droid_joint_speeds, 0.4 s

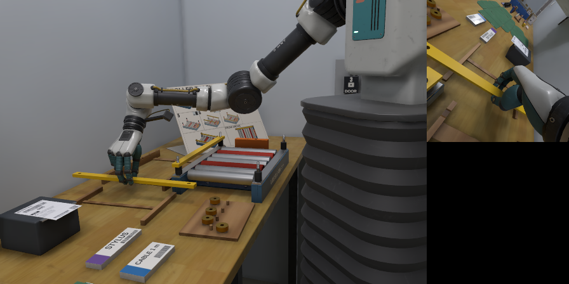R joints 30 36 62 67 -82 -71, 502 -427 53, 2 2 -100, 59 80 3, 16, tips 15 31 124, 23 62 125, 5 62 125, -10 42 56, -22 42 51. Torso joints 409. Base. Camera 596 598 380, -31 -92 -22, -94 33 -4

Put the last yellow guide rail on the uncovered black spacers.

[-0.04, 0.16, 0.42, 0.12, -0.18, 0.35, 0.99, 0.000, 0.000, 0.000, 0.000, 0.000, 0.000, 0.000, 0.000, 0.000, 0.000, 0.000, 0.000, 0.000, 0.000, 0.000, 0.000, 0.000, 0.000, 0.000]
